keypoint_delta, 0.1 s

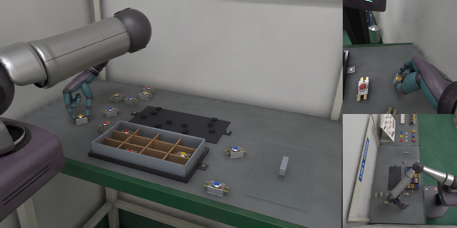R -289 472 982, 14 94 -31, -90 0 -43, 15, tips 16 26 124, 15 68 126, 6 43 74, -10 40 66, -21 39 60. Camera 501, 0 43 90, 100 0 0

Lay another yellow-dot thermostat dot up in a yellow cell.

R500501500493500496509500503t500506499i501492498m500500498r500500498l499500499
